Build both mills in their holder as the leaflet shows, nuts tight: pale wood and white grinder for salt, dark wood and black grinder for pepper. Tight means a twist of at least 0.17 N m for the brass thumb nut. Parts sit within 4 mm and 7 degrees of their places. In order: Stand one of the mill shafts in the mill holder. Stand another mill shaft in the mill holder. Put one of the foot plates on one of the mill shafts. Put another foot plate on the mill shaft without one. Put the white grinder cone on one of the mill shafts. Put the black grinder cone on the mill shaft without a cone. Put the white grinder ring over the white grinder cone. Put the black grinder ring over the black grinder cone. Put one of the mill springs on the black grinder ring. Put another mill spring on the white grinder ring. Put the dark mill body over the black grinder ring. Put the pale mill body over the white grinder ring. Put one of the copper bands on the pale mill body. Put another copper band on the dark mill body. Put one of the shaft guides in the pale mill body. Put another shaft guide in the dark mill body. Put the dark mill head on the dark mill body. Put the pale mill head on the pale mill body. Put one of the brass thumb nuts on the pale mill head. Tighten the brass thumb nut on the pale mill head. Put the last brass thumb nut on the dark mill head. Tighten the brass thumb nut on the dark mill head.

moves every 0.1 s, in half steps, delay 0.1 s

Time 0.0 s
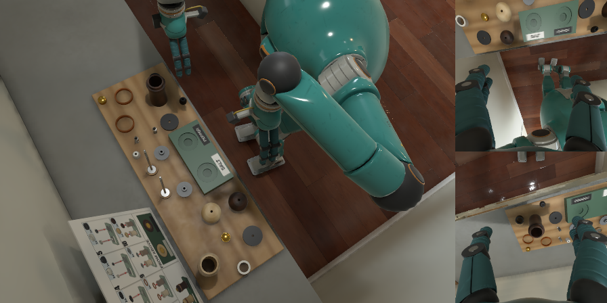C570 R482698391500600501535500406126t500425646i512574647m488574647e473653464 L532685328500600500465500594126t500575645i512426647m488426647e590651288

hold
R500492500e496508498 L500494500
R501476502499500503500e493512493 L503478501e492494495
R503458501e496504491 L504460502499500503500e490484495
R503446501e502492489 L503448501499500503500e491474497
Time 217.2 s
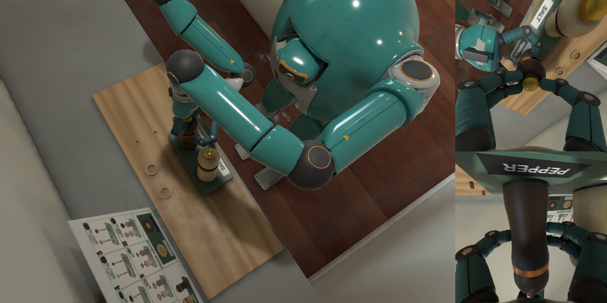C570 R491730342435527429573500432044t500467631i512527630m488528630e476673417 L492708342500600499467500406023t500521629i512480631m488480631e551654298

L500500500500394500500
L500498500500402500500
L500500500500436500500
L500500500500470500500
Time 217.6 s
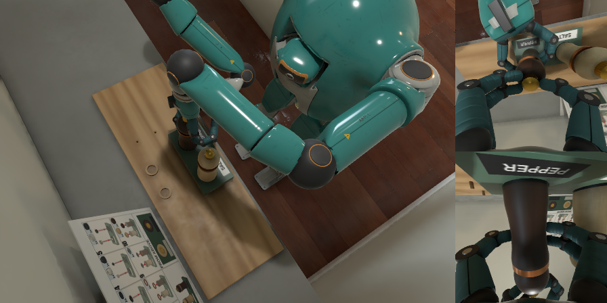C570 R491730342435527429573500432044t500467631i512527630m488528630e476673417 L492708343500600499539499408023t500521629i512480631m488480631e551653298

L500500500500486500500
L498500501500490500500
L498500501500490500500
L500500500500490500500
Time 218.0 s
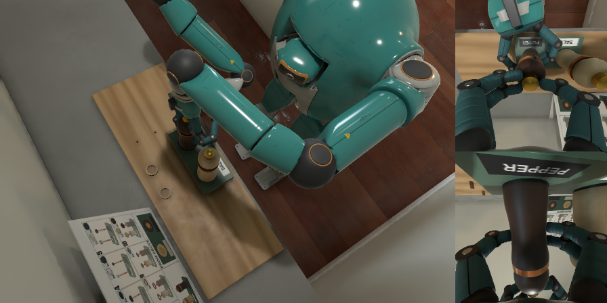C570 R491730342435527429573500432044t500467631i512527630m488528630e476673417 L492708343500600499550499413023t500521629i512480631m488480631e551652298

L500500500500490500500
L500500500500488500500
L500500500500488500500
L500502500500490500500
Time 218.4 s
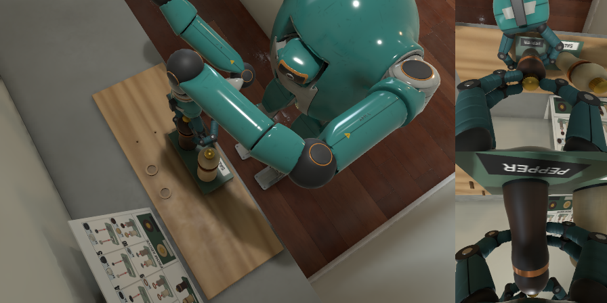C570 R491730342435527429573500432044t500467631i512527630m488528630e476673417 L492708343500600499558499418023t500521629i512480631m488480631e551652299

L500502500500490500500
L500500500500488500500
L502502513502494499500e499466510
L504506521501498497500e502406529
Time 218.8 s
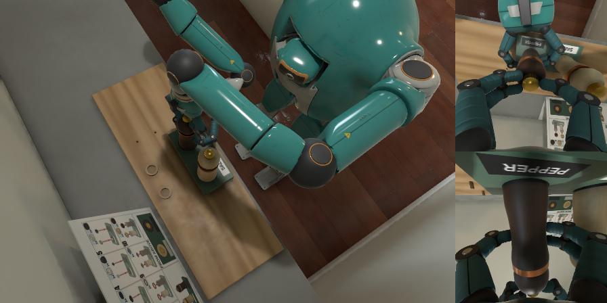C570 R491730342435527429573500432043t500467631i512527630m488527630e476673417 L493708344501600500563499423023t500521630i512480631m488480631e551649299

L501502504499492498500e512368547
L495496484499482503500e518386543
L494494483501482504500e514438525
L499498491501486502500e505478508
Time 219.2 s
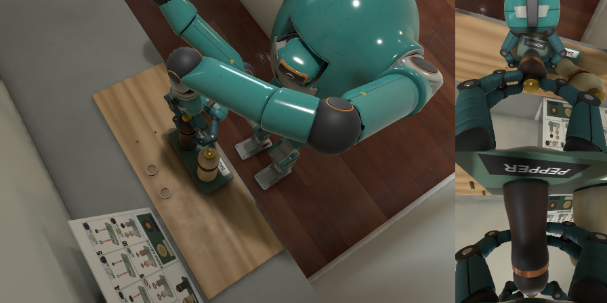C570 R491730342435527429573500432043t500467631i512527630m488527630e476673417 L492708343500600499569499428024t500521630i512480631m488480631e553629307

L498498497500490500500e502490506
hold
L500500500
hold
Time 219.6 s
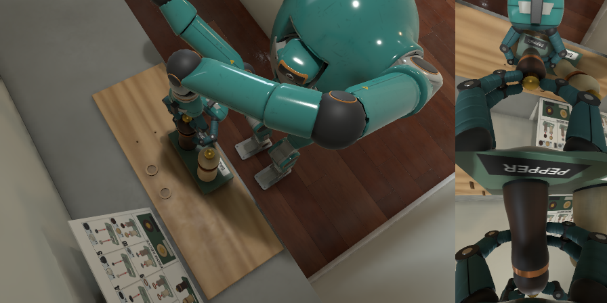C570 R491730342435527429573500432043t500467631i512527630m488527630e476673417 L492708343500600500573500432023t500521629i512480631m488480631e554626308

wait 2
L501500502t500495500i500505500m500505500
L501500502500504500500
L501500502500508500500t500501500i500505500m500505500
L498500501500516500500t500502500i500500499m500505500
